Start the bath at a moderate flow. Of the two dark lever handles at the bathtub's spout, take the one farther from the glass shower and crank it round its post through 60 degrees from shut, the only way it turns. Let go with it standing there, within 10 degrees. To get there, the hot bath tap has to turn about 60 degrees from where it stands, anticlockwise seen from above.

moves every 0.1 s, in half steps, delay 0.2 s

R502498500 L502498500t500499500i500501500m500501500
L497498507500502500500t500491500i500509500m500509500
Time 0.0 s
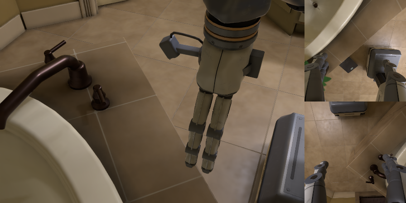C545 R510585454500600500460500409126t500425646i512574647m488574647e534532453 L520590330499600500541500591126t500575645i512426647m488426647e542539336

L491500514500504502500t500488500i500512500m500512500
L479504532500508502500t500489500i500511500m500511500
L466508549501512504500t500491500i500511500m500511500
L454514566501516504500t500493500i500511500m500511500
L446518576503520505500t500494500i500511500m500511500
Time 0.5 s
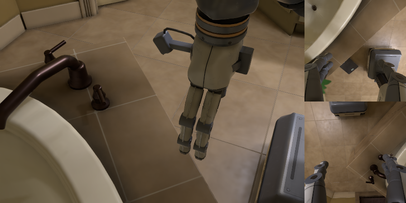C545 R510585454500600500460500409126t500425646i512574647m488574647e534532453 L517591334499600500545500589108t500563646i512438647m488438647e540540339

L441520582503522505500t500494500i500511500m500511500
L441522582503522505500t500494500i500511500m500511500
L442526584503522505500t500493500i500511500m500511500
L442528584503522505500t500492500i500505500m500505500
L441528582502520508500t500491500i500505500m500505500
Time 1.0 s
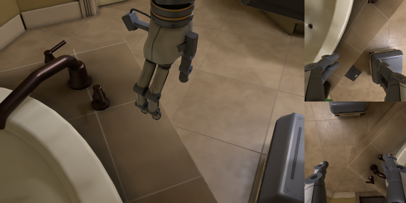C545 R510585454500600500460500409126t500425646i512574647m488574647e534532453 L502597355495600503561501580082t500553646i512454647m488454647e529544354

L443530579502520508500t500491500
L445534579503522505500t500500499i500504500m500504500
L445538579503522505500t500488498i500513498m500513498
L444542577504522507500t500497500i500501500m500501500
L446544574504522507500t500487499i500507499m500507499
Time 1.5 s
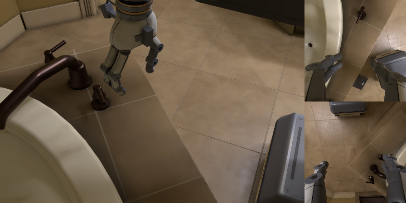C545 R510585454500600500460500409126t500425646i512574647m488574647e534532453 L486606376492599506575502566066t500544646i512461647m488461647e516551370

L448548574503522505500t500502501i500494501m500494501
L449554572503520505500
L454556566501520506500t500505500
L458556557501520506500
L466550549503516505500
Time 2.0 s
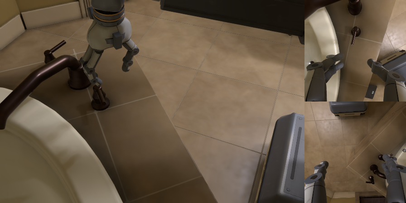C545 R510585454500600500460500409126t500425646i512574647m488574647e534532453 L471619396489599510586505550059t500539646i512463647m488463647e503562385

L474542537503512505500
L484528526501510504500
L491518514500506502500
L496508507
hold
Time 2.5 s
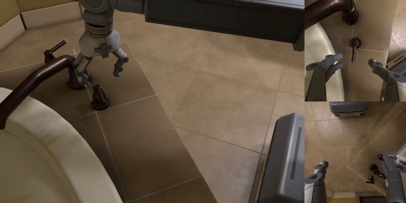C545 R510585454500600500460500409126t500425646i512574647m488574647e534532453 L463631407487598513592507539062t500540645i512461647m488461647e496573393

hold
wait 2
L502496500500502500500
L504494499
hold
L502494500
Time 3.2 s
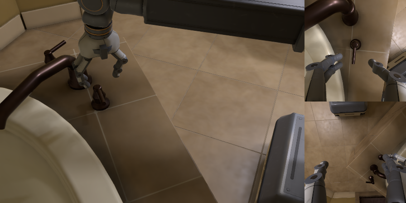C545 R510585454500600500460500409126t500425646i512574647m488574647e534532453 L463632407487598513592507538062t500540645i512461647m488461647e495575394

hold
hold
L501502498t500496501i500504500m500504500
L501508496t500495501i500505500m500505500
L498520492t500495500
L498530492500500502500t500495500i500505500m500505500
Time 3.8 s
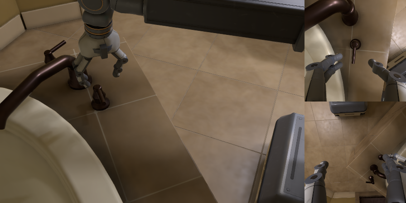C545 R510585454500600500460500409126t500425646i512574647m488574647e534532453 L463632407487598513592507538061t500540645i512462647m488462647e496574394

L496536493t500494500i500505500m500505500
L497536495500502500500t500495500i500506500m500506500
L496534499500502500500t500494500i500506500m500506500
L496534501t500494500i500506500m500506500
L499528502t500494500i500506500m500506500
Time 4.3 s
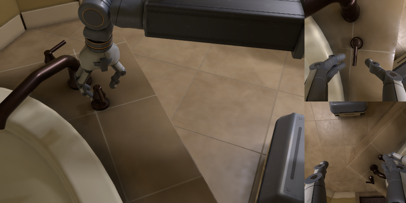C545 R510585454500600500460500409126t500425646i512574647m488574647e534532453 L462640405487598514592507538045t500531646i512469647m488469647e495581392

L499522502t500494500i500506500m500506500
L500514502t500494500i500506500m500506500
L500508502t500494500i500506500m500506500
Lt500494500i500506500m500506500
Lt500494500i500506500m500506500
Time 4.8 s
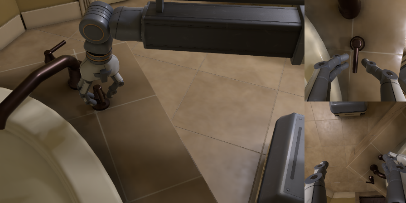C545 R510585454500600500460500409126t500425646i512574647m488574647e534532453 L461648405486598514592508537028t500523646i512478647m488478647e494588392

Lt500494500i500506500m500506500
Lt500494500i500506500m500506500
Lt500494500i500506500m500506500
Lt500499499i500506499m500506499
Lt500496498i500504498m500503498
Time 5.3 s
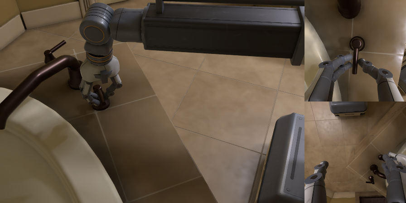C545 R510585454500600500460500409126t500425646i512574647m488574647e534532453 L461648406486598514592508537013t500515646i512485647m488485647e494589392

L502498500500496500500t500490495i500508496m500507496
L506496501500490500500t500483493i500511495m500511495
L511496504500480500500t500482492i500513495m500513495
L514494507500470500500
L516494508500464500500t500485493i500514494m500514494
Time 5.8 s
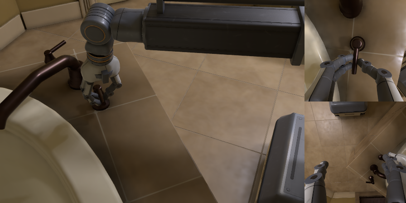C545 R510585454500600500460500409126t500425646i512574647m488574647e534532453 L461648406486598513590508542007t500512645i512488647m488488647e494589393

L515494511500464500500
L515494511500464500500
L515494513500464500500
L513494513498464500500
L513494513500462500500
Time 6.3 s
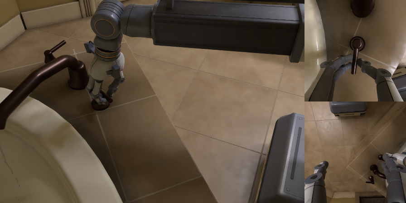C545 R510585454500600500460500409126t500425646i512574647m488574647e534532453 L464648408483598508573507568007t500511645i512488647m488487647e499589396

L512494516500462500500
L512494516500464500500
L510494516500464500500
L510494516500464500500
L508494519500464500500
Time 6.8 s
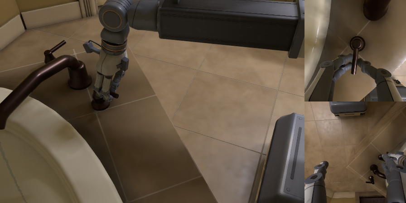C545 R510585454500600500460500409126t500425646i512574647m488574647e534532453 L466648410481598502550508586007t500511645i512488647m488487647e502589402

L507494519500464500500
L506494517500468500500
L506494515500472502500
L505494513500480502500
L502494510500488500500
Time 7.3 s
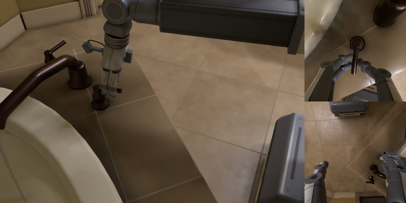C545 R510585454500600500460500409126t500425646i512574647m488574647e534532453 L468648414481598496518508598007t500511645i512487647m488488647e503589408

hold
L503494503500498500500
L503494503
hold
hold
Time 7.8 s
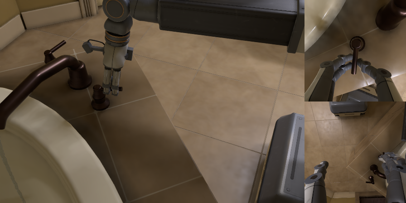C545 R510585454500600500460500409126t500425646i512574647m488574647e534532453 L468648415481598494510508599007t500511645i512487647m488488647e503589410

hold
Lt500490496i500510496m500509496
L503492503t500498499i500502499m500502499
Lt500501500i500499500m500499500
Lt500502500i500498500m500498500
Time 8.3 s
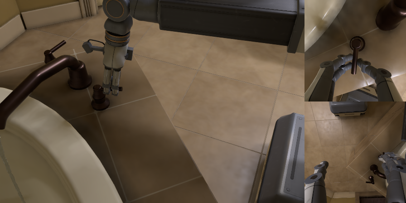C545 R510585454500600500460500409126t500425646i512574647m488574647e534532453 L468648415481598494510508599007t500512645i512487647m488487647e503589410

Lt500503500i500497500m500497500
L502492501t500506500i500496500m500496500
L502488501t500514500i500487499m500487499
L504482501t500521500i500481499m500479499
L507468503t500526500i500475499m500475499
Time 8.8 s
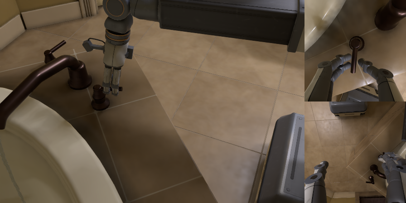C545 R510585454500600500460500409126t500425646i512574647m488574647e534532453 L468647415481598494510508599017t500517646i512482647m488482647e503588411

L509450504t500524500i500477500m500478500
L513430503
L517416504i500492500
L518408506
L518408506
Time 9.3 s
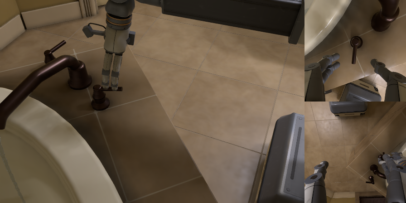C545 R510585454500600500460500409126t500425646i512574647m488574647e534532453 L471635416481598494510508599077t500548646i512454647m488454647e505580411

L515418505
L513432503
L509452502
L506470501
L504484501
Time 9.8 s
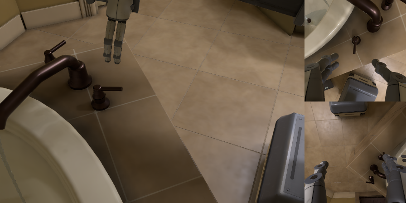C545 R510585454500600500460500409126t500425646i512574647m488574647e534532453 L474615417481598494510508599080t500549646i512452647m488452647e508562412

hold
hold
hold
hold
hold
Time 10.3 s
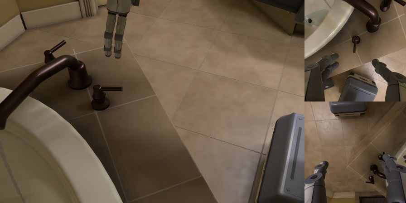C545 R510585454500600500460500409126t500425646i512574647m488574647e534532453 L475613417481598494510508599080t500549646i512452647m488452647e509558412

hold
hold
hold
hold
hold
